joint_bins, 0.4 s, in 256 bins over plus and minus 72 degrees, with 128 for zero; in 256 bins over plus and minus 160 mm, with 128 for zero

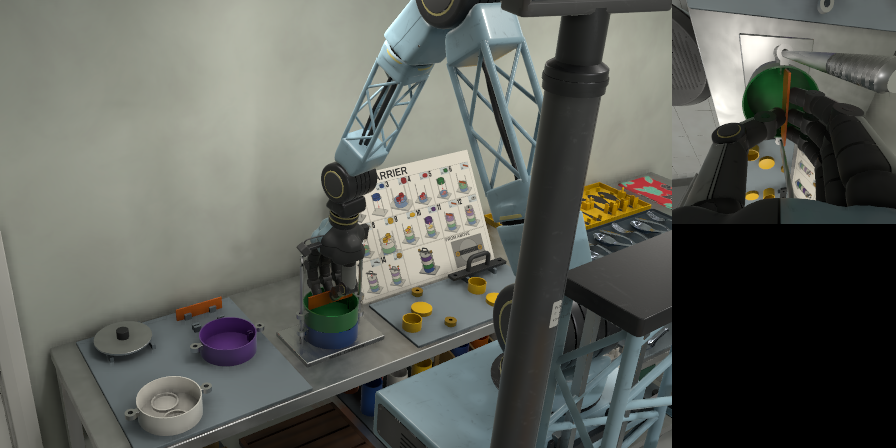R joints 6 29 7 125 -10 18 11, 627 0 126, 16 0 -99, 99 -2 16, 0, tips 0 -9 174, 30 13 178, 0 13 178, -30 13 178. Torso joints 554. Base. Camera -506 774 972, 74 -51 -45, -56 -83 2

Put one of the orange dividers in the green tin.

128 129 128 128 128 127 128 0 128 128 128 128 128 128 128 128 128 128 128 128 128 128 128 128
